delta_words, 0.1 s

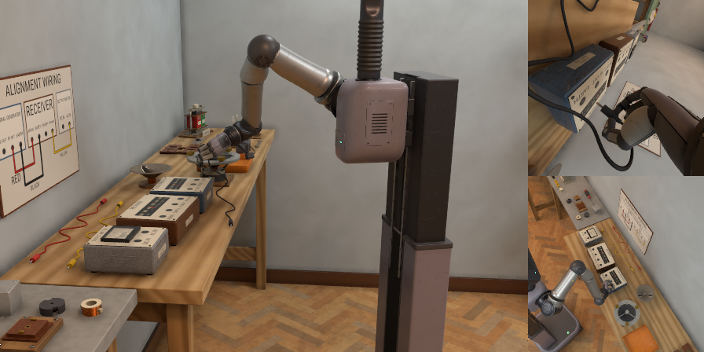R -203 429 1749, -84 51 16, -21 -4 -98, 3, tips 16 27 90, 15 48 91, 5 38 52, -9 36 47. Base. Camera 1418, 0 26 96, 100 0 0

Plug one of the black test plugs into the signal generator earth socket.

R left 9 up 1 near 5 tipaway 6 ccw 8 tipleft 4 close 3t501505498i501495497m500500500r500500500 B500500500
